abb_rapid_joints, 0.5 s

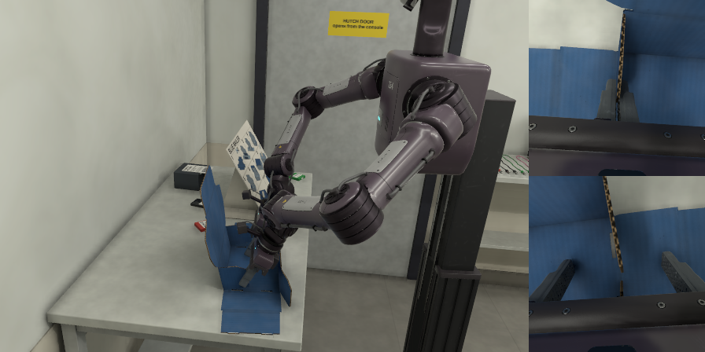R joints 65 33 -110 93 -36 -43 135, 477 -116 18, 44 0 -90, 1 -100 0, 108. L joints 52 38 -93 97 -39 -52 126, 476 118 37, 47 2 -88, 3 -100 0, 2. Torso joints 893. Base. Camera 406 1116 742, 2 -93 -37, -100 -4 3
T_ROB_R: MoveAbsJ [64.6,33.4,-110.5,93.1,-36.5,-42.9,135.5], vmax, fine, tool0;
T_ROB_R: g_MoveTo 108.0;
T_ROB_L: MoveAbsJ [52.3,38.2,-92.9,96.8,-38.7,-51.9,125.7], vmax, fine, tool0;
T_ROB_L: g_MoveTo 2.2;
Set_torso [893.1];
Set_base [0.0,0.0,0.0];

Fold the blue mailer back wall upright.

T_ROB_R: MoveAbsJ [63.8,33.0,-111.5,92.0,-34.4,-43.0,134.9], vmax, fine, tool0;
T_ROB_L: MoveAbsJ [50.6,37.1,-93.1,94.5,-38.2,-51.1,125.8], vmax, fine, tool0;
T_ROB_L: g_MoveTo 0.4;
Set_torso [891.8];
Set_base [0.2,0.0,0.0];
